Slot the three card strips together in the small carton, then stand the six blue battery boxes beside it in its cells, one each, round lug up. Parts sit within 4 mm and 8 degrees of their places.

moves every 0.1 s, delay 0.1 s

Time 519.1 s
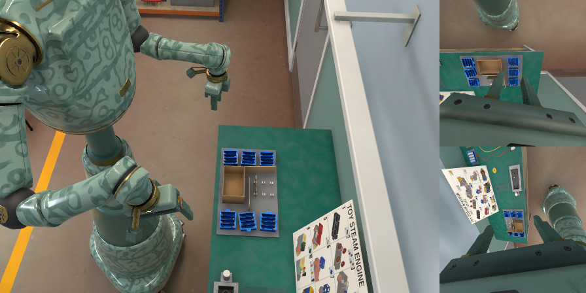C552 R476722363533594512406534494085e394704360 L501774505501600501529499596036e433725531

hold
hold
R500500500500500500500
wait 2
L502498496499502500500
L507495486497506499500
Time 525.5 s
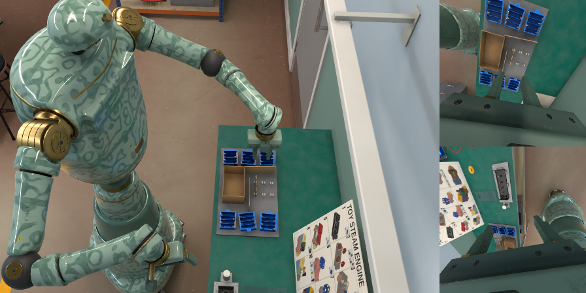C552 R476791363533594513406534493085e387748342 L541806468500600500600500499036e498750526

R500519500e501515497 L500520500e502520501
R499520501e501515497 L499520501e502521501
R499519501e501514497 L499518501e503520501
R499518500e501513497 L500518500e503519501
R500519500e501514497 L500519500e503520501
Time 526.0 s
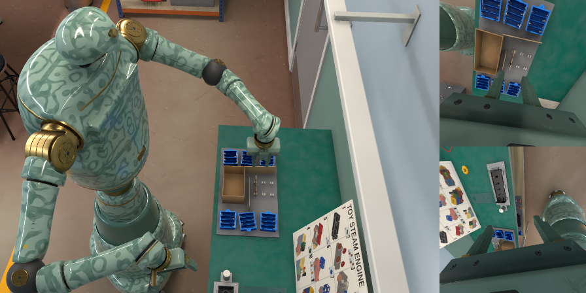C552 R476802363533594513406534492085e387756340 L541816468500600500600500499036e499761527

R500520500e501514497 L500520500e503521501
R500519500e501514496 L500519501e503521502
R500518501e501513496 L499519500e504521502
R499519500e501513496 L499519500e504521502
R499519500e501513496 L500519500e504521502
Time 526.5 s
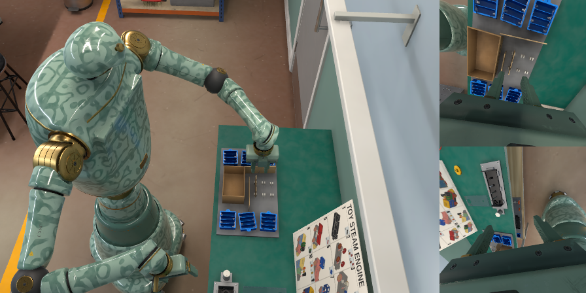C552 R477812363533594513406534492085e388763338 L541827468500600500600500499036e501772528

R500518500e501512496 L500517500e505520502
R500515500e502510495 L500515501e506519503
R500511501e501507496 L500512501e505515503
R499508500e501504497 L499508500e503509501
R499505500e501501498 L499504500e502504500
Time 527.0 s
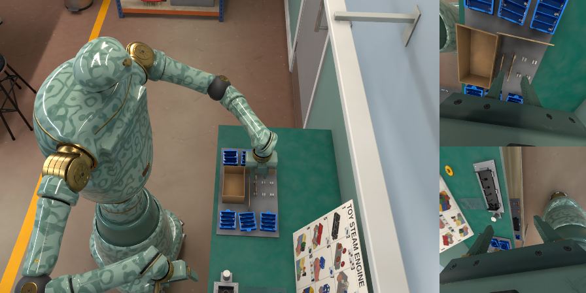C552 R477821363533594513406534493085e388768336 L541835468500600500600500499036e503781530

Re500499499
hold
L500500500
hold
hold
L499502500500501500482
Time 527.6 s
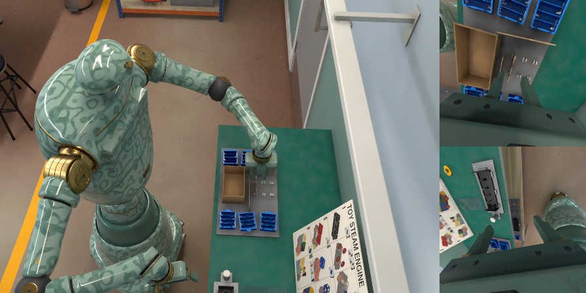C552 R476821363533594513406534492085e388768336 L541836468500600500600500499036e503781530

L498505500
L497512500500502500500
L497520500500503499500
L498524500
L499523500500501500500
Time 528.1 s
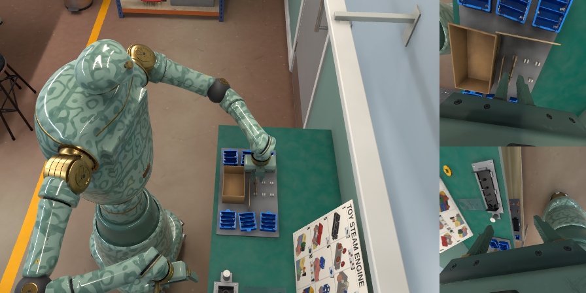C552 R476822363533594513406534492085e388768336 L540843468501600500600499495018e501785529

L499518500
L499512500
L499506500
hold
L500500500
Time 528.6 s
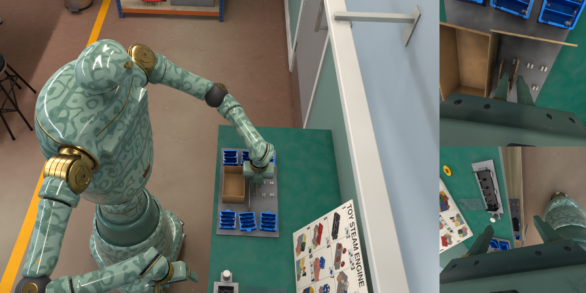C552 R476822363533594513406534492085e388768336 L540850468500600500600500495018e500788528

L500500500500500500482
hold
hold
hold
hold
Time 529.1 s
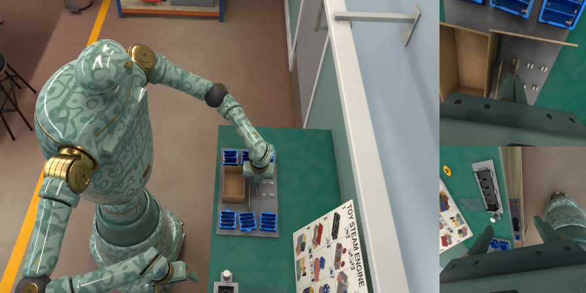C552 R476822363533594513406534492085e388768336 L540850468500600500600500495001e500788528

hold
L500495501
L500488501
L500475500
L499465500500501500500
L496464500500506500500
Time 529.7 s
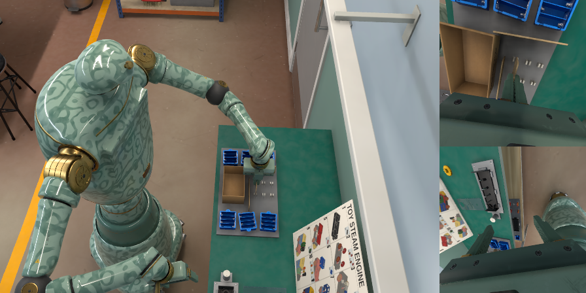C552 R476822363533594513406534492085e388768336 L540840468501600500600499494001e502784530

L492471501500513500500
L486484502500525500500
L480494501500535500500
L475499502501541500500
L474500502500544500500
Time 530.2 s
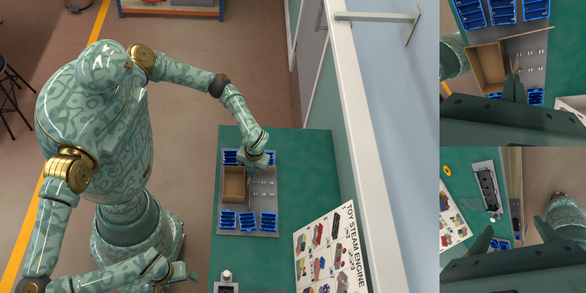C552 R476822363533594513406534492085e388768336 L532832469501600500584499446001e503782535

L473500502500545500500
L475500502500543500500
L478500501500537500500
L483500501500528500500e495508503
L490502501500516500500
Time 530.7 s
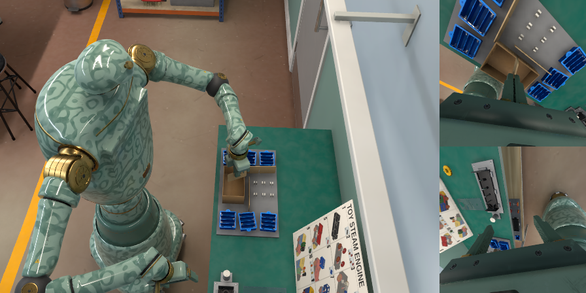C552 R476822363533594513406534492085e388768336 L519832469502600499528499404001e500785539

L496504500500507501500
hold
hold
hold
L499504501
L499508501500500499500
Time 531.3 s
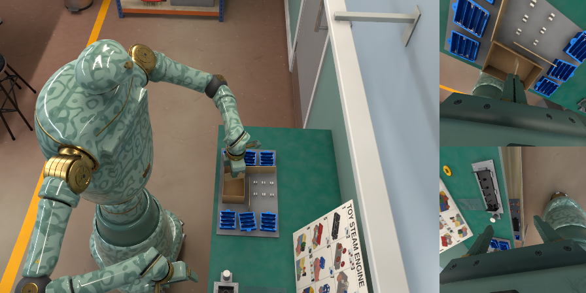C552 R476822363533594513406534492085e388768336 L519833469501600499521499402001e499787539

L499512501500503499500
L500514501500508500500
L500517500500514500500
L500518500500517500500
L500518500500514499500
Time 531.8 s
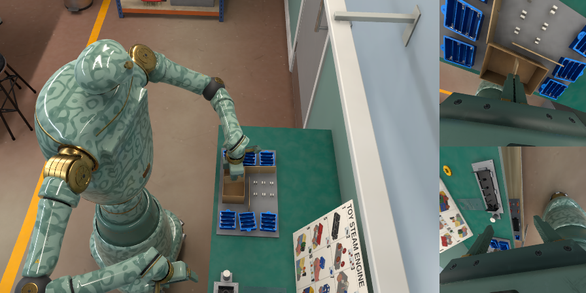C552 R476822363533594513406534492085e388768336 L518841469501600500506500400001e496792538

L500516500500508499500
L500513500
L500509500
L500506500
L499503500500500500510
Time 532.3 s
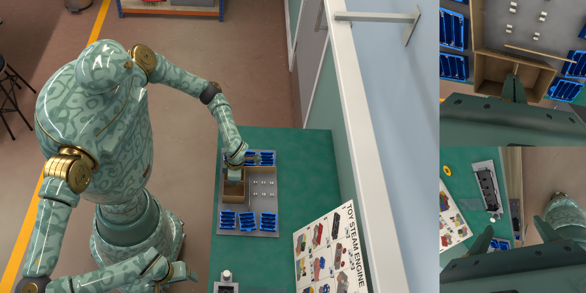C552 R476822363533594513406534492085e388768336 L519849469502600500496500400001e494795538

L499500500500500500506
hold
hold
hold
hold
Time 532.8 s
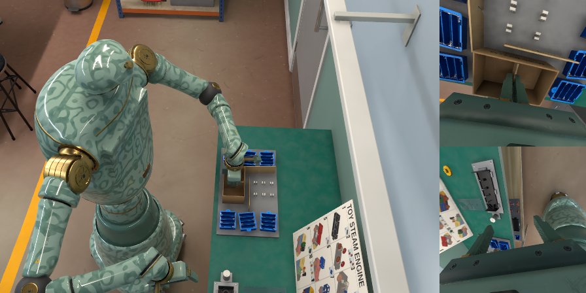C552 R476822363533594513406534492085e388768336 L518849469502600500496500400004e494795538

hold
hold
hold
hold
L500495500
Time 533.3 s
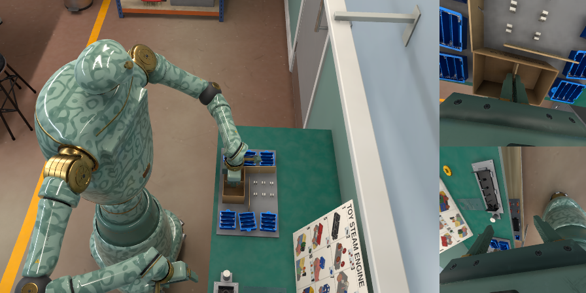C552 R476822363533594513406534492085e388768336 L518849469502600500496500400004e494795538

L500488500500500500526
L500477501
L500470501500499500500
L501475498500496500500
L502486495500491501505
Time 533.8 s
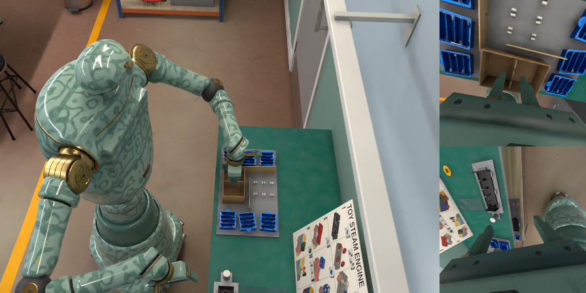C552 R476822363533594513406534492085e388768336 L519839469502600500497500400030e498789538

L506493490500480501500
L509496485500469501500e504497483
R500499500 L512497481500460500500
L513498479500456500500
L513498478500455500500
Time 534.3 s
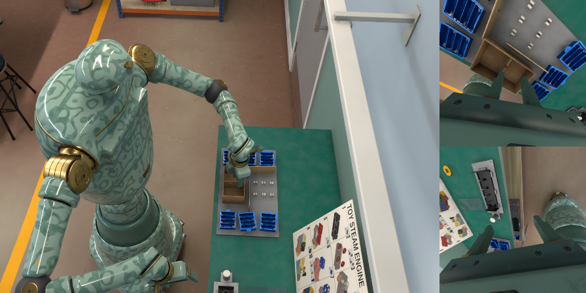C552 R476821363533594513406534492085e388768336 L523836462501600500548500412035e501786529

L513497478500455500500
L513497478499455499500
L513498479499457499500
L510504482499463499500
L508509487500472499500
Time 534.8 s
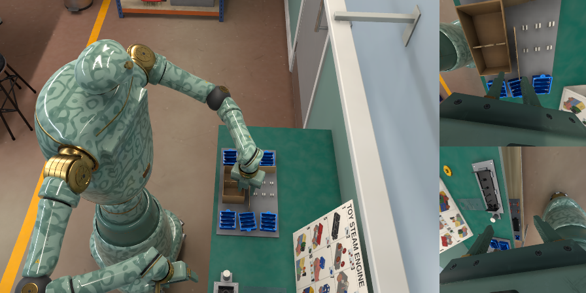C552 R476821363533594513406534492085e388768336 L531835450501600500597499475035e502782516

L504511493500484500500
L502508497500494500500
L500504500
hold
hold
